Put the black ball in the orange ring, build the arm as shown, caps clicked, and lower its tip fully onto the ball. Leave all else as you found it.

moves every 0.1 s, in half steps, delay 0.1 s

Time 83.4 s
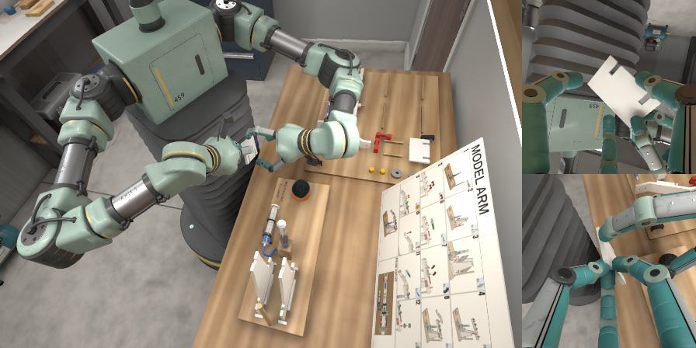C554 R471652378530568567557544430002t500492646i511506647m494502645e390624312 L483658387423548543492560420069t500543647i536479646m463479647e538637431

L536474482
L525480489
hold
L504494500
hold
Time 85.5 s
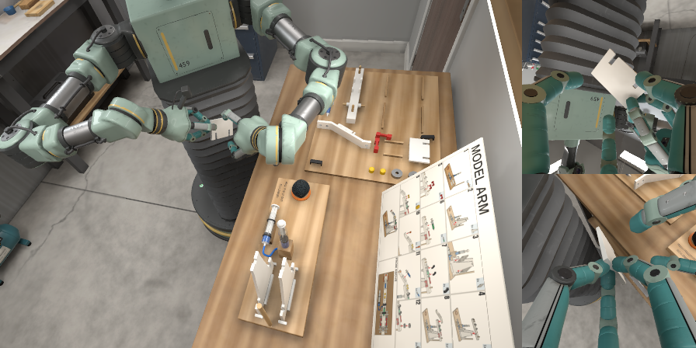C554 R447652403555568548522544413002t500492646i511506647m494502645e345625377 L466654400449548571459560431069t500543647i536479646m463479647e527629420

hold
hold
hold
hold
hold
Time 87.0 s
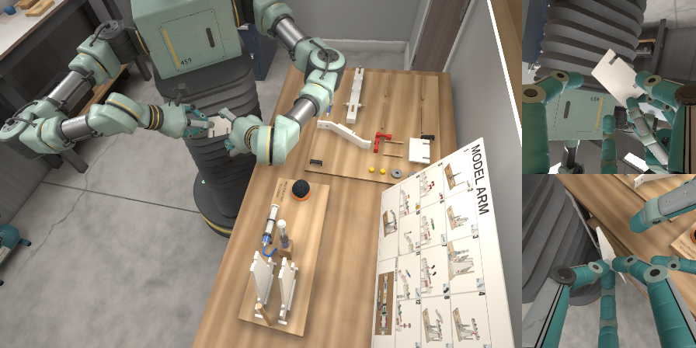C554 R445652405557568546518544412002t500492646i511506647m494502645e343624382 L465654400451548573458560432069t500543647i536479646m463479647e527629420

R462498400505540491500 L542506441503448472500
R455498380506548490500 L552508429505436468500
R461498370507550488500 L555508423505430468500
R483500369510552487500 L557510420507426472500
R509500368511552486500 L560510419510422476500
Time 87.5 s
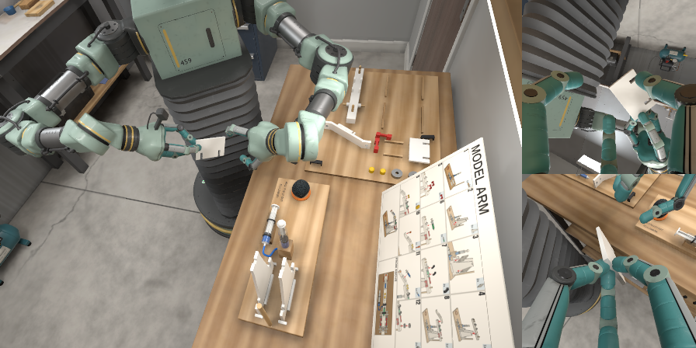C554 R438652380573562528494548413002t500492646i511506647m494502645e330628390 L474656385436559550503567425069t500543647i536479646m463479647e533628424

R531500367512550484500 L560510419512422479500
R545498366511550481500e541524478 L559510421513422482500
R552500366512548479500e549526476 L556510422514424488500
R556500368513548478500 L553512422514424492500
R564508377514548476500 L554510421515420498500
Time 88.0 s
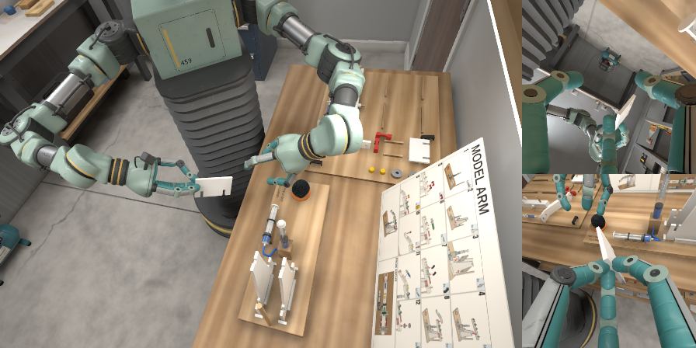C554 R446652349587549504470559425002t500492646i511506647m494502645e338633386 L487659366426565515550570449069t500543647i536479646m463479647e538631427

R574516391514546473500 L555512419515418502500
R592530408515546471500 L557512420516418508500
R608540425516544470500 L556510422514422511500e497534505
R617548437516542470500 L554512421515422518500
R613552447514538469500 L554512418514420523500
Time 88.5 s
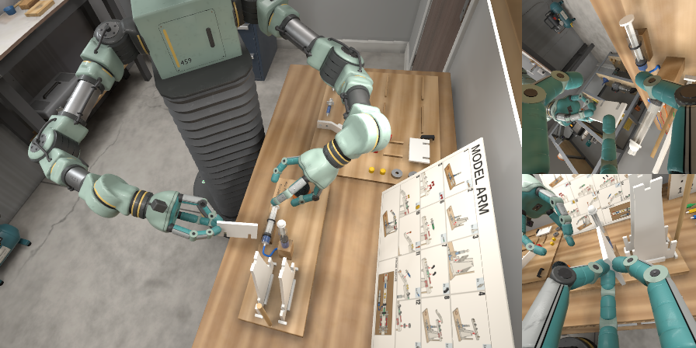C554 R461657328592535482461572443002t500492646i511506647m494502645e351641382 L498662348425563482566575489069t500543647i536479646m463479647e539636429

R591552461510530476500 L554512418514422527500
R563550477507520481500 L553512420513426529500
R534536490 L549512422511430532500
R514524499 L544510426507434535500
R503510502 L535508442506446529500
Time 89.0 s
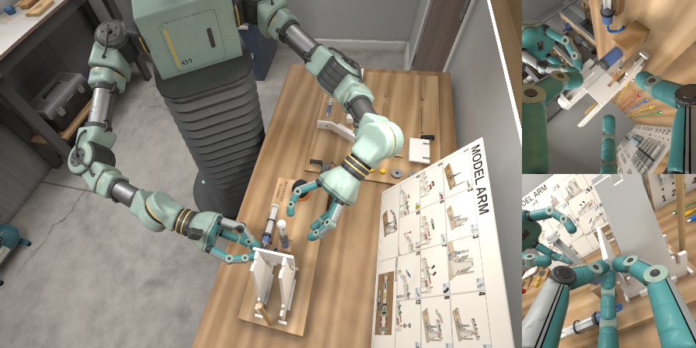C554 R479668318591521466465583457002t500492646i511506647m494502645e369655382 L511665327435552445540585533069t500543647i536479646m463479647e536644429

R500504504500502500500 L524504460504462521500
L511502481500480512500
L506500494500490504500
L499498502
hold
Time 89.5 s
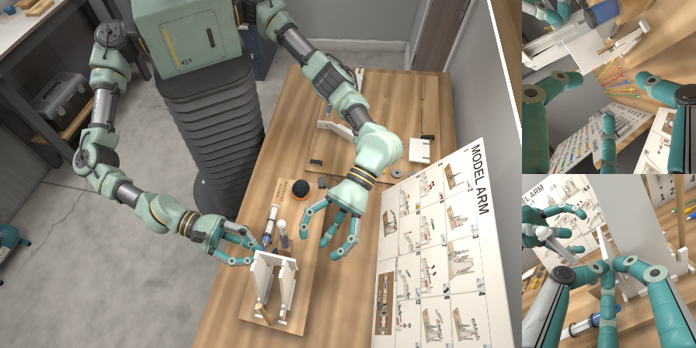C554 R479670318591521465464583457002t500492646i511506647m494502645e369655382 L516667320442546432521589541069t500543647i536479646m463479647e534646429

hold
hold
hold
R499494506 L497494505
L495494504
hold
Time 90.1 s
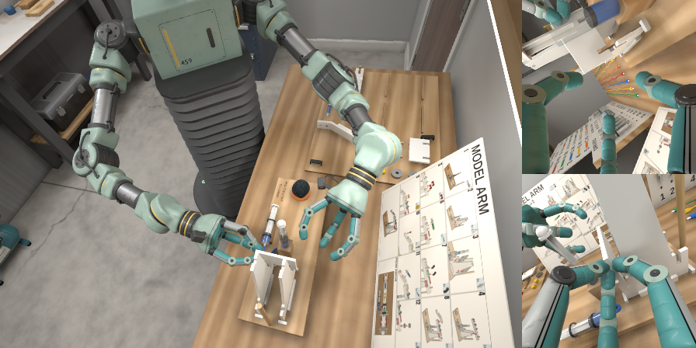C554 R479669318591521465464583457002t500492646i511506647m494502645e369655382 L516666320443546432521589541069t500543647i536479646m463479647e534647429

L495496504
hold
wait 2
R501498505500500504500
R507500504500498507500
R511502504498498511500
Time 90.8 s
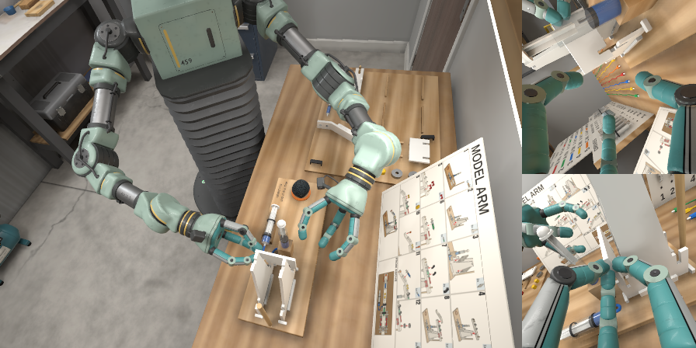C554 R479670318591522465463582457002t500492646i511506647m494502645e369654382 L515666320443546432521589541069t500543647i536479646m463479647e534647429

R511504504498498511500
R509506505
R503510507501498503500
R499514506499498495500
R494516506497500489500
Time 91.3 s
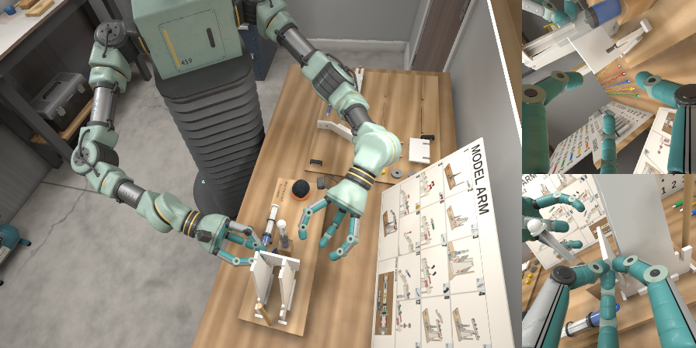C554 R481672318590527466460580456002t500492646i511506647m494502645e371652381 L516666320443546432521589541069t500543647i536479646m463479647e534647429

R494520506497500489500
R495520504
R498516503
R498512503
R497506501
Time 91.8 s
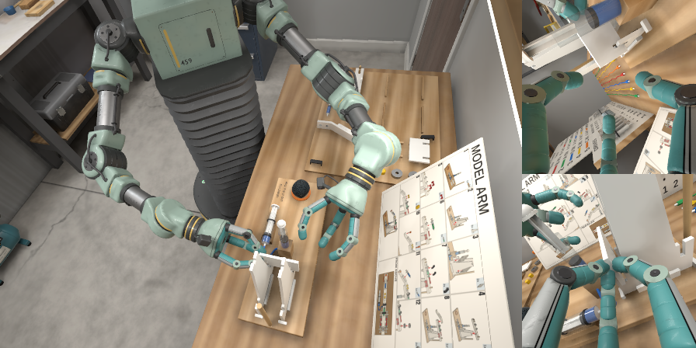C554 R481676319592521466464582455002t500492646i511506647m494502645e372660384 L515666320443546432521589541069t500543647i536479646m463479647e534647429

R497502498
R497500501
R500500504
hold
R500500504
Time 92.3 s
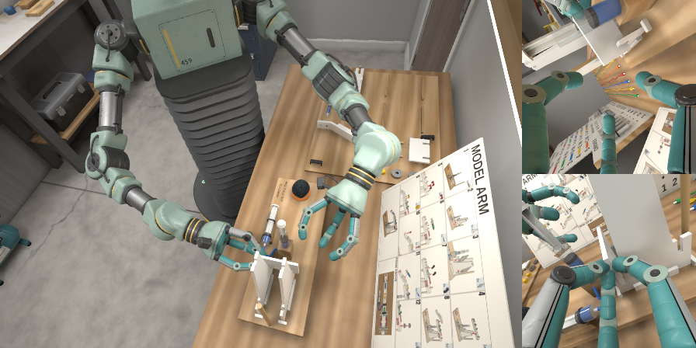C554 R480678318592521466465582455002t500492646i511506647m494502645e373662385 L516666320443546432521589541069t500543647i536479646m463479647e534647429

R498502503
R498506503
R498506503
R500506504
R500502504
